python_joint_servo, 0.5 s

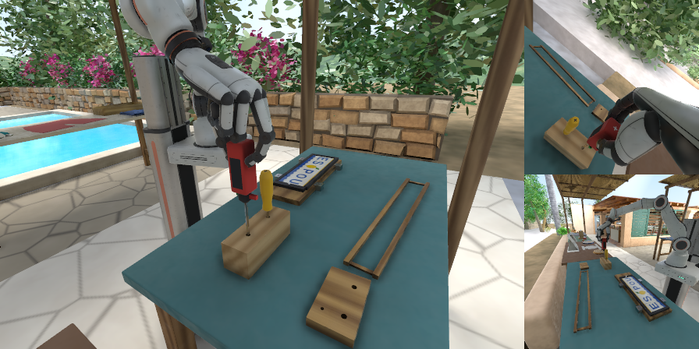R joints 66 28 76 18 71 -93, 443 -554 264, 1 1 -100, 99 -13 1, 35, tips 29 38 176, 33 96 178, 9 93 177, -14 61 79, -31 59 72. Torso joints 521. Base. Camera 637 -987 419, -30 87 -39, 95 32 -4
arm.servo_j([1.159, 0.493, 1.319, 0.306, 1.244, -1.615])
arm.gripper.move(0.035)
arm.move_thumb(0.029, 0.038, 0.176)
arm.move_index(0.033, 0.096, 0.178)
arm.move_middle(0.009, 0.093, 0.177)
arm.move_ring(-0.014, 0.061, 0.079)
arm.move_little(-0.031, 0.059, 0.072)
torso.move(0.521)
base.move(0.000, 0.000, 0.000)

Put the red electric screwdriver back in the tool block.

arm.servo_j([1.159, 0.533, 1.390, 0.382, 1.150, -1.676])
arm.gripper.move(0.021)
arm.move_thumb(0.030, 0.067, 0.167)
arm.move_index(0.032, 0.080, 0.174)
arm.move_middle(0.008, 0.082, 0.173)
arm.move_ring(-0.014, 0.062, 0.079)
arm.move_little(-0.030, 0.059, 0.073)
